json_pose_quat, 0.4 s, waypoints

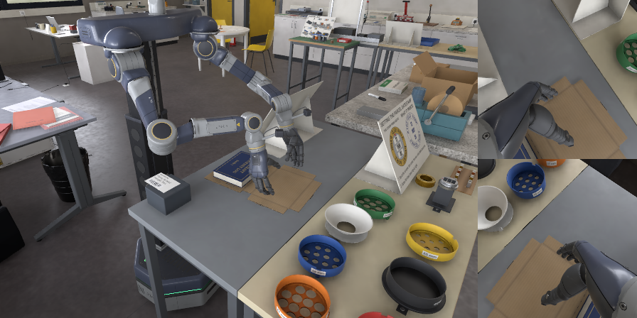R 576 -19 82, 26 59 -77, 19 -81 -55, 92, tips 15 -6 124, 21 101 125, 4 101 125, -13 101 122, -27 97 106. L 579 141 82, 26 -59 -76, -20 -81 56, 93, tips 15 7 125, 21 -101 126, 4 -101 125, -12 -101 122, -28 -101 104. Base. Camera 1012 -898 730, -48 72 -50, 83 56 1
{"right": {"position": [0.576, -0.019, 0.082], "rotation": [0.304, -0.938, -0.054, -0.155], "gripper": 0.092, "thumb": [0.015, -0.006, 0.124], "index": [0.021, 0.101, 0.125], "middle": [0.004, 0.101, 0.125], "ring": [-0.013, 0.101, 0.122], "little": [-0.027, 0.097, 0.106]}, "left": {"position": [0.579, 0.141, 0.082], "rotation": [0.307, 0.937, -0.056, 0.156], "gripper": 0.093, "thumb": [0.015, 0.007, 0.125], "index": [0.021, -0.101, 0.126], "middle": [0.004, -0.101, 0.125], "ring": [-0.012, -0.101, 0.122], "little": [-0.028, -0.101, 0.104]}, "base": [0.000, 0.000, 0.000]}

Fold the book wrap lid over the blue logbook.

{"right": {"position": [0.671, -0.016, 0.077], "rotation": [0.313, -0.924, -0.070, -0.209], "gripper": 0.096, "thumb": [0.015, -0.012, 0.123], "index": [0.021, 0.105, 0.124], "middle": [0.004, 0.106, 0.125], "ring": [-0.013, 0.107, 0.121], "little": [-0.028, 0.104, 0.103]}, "left": {"position": [0.674, 0.134, 0.077], "rotation": [0.316, 0.922, -0.073, 0.211], "gripper": 0.096, "thumb": [0.015, 0.012, 0.123], "index": [0.021, -0.105, 0.124], "middle": [0.004, -0.106, 0.125], "ring": [-0.012, -0.107, 0.122], "little": [-0.028, -0.104, 0.102]}}
